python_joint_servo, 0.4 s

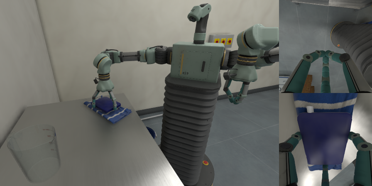R joints 75 74 -71 112 -131 118 44, 407 -418 35, 0 1 -100, -69 73 1, 127, tips 0 -73 148, 62 34 148, -61 34 148. L joints 119 48 -97 128 -101 109 -56, 359 198 168, 0 0 -100, -17 -98 0, 0, tips 0 8 146, 6 -4 147, -7 -3 147. Torso joints 345. Camera 1023 76 446, -83 -39 -41, -42 91 0
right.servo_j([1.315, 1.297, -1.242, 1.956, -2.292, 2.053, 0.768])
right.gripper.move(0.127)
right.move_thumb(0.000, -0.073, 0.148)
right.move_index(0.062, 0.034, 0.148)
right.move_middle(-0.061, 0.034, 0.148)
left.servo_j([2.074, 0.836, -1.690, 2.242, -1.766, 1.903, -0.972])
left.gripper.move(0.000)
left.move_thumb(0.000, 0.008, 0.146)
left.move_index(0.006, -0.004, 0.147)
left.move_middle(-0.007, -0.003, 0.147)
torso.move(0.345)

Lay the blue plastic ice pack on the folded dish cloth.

right.servo_j([1.268, 1.297, -1.243, 1.957, -2.292, 1.996, 0.797])
right.gripper.move(0.112)
right.move_thumb(0.001, -0.051, 0.150)
right.move_index(0.032, 0.016, 0.148)
right.move_middle(-0.034, 0.018, 0.149)
left.servo_j([2.074, 0.837, -1.690, 2.243, -1.766, 1.902, -0.972])
left.move_thumb(0.000, 0.004, 0.145)
left.move_index(0.001, -0.002, 0.144)
left.move_middle(-0.003, -0.001, 0.144)
